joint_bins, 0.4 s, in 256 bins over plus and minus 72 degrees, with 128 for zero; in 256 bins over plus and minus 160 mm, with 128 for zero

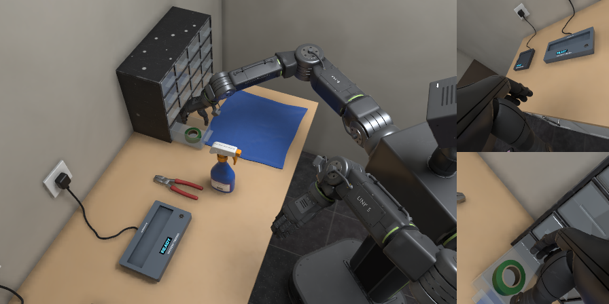R joints -11 94 7 91 70 -56 42, 485 -584 1004, 0 0 -100, 84 -54 0, 63, tips 12 1 105, 18 77 105, 3 77 106, -11 77 102, -23 79 90. L joints 128 10 -100 115 87 -81 105, 406 -65 1126, 0 0 -100, -100 0 0, 81, tips 13 10 103, 18 -89 104, 3 -89 105, -11 -90 102, -24 -88 86. Torso joints 721. Camera 727 265 1977, -24 -56 -79, -92 39 1

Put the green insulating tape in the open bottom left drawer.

126 116 159 139 121 98 123 199 128 128 128 128 128 128 128 128 128 128 128 128 128 128 128 128 128 128 128 127 128 129 255 128 128 128 128 128 128 128 128 128 128 128 128 128 128 128 130
